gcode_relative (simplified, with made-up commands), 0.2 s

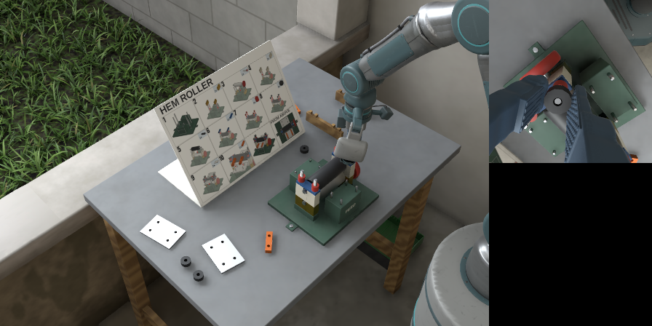R 483 -10 155, -1 0 -100, -65 76 1, 24. Base. Camera -177 817 1189, 56 -42 -72, -62 -78 -3

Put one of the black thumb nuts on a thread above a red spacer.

G91 G1 X4.0 Y2.6 Z0.0 A0.5 B-0.1 C-22.6 S0.0
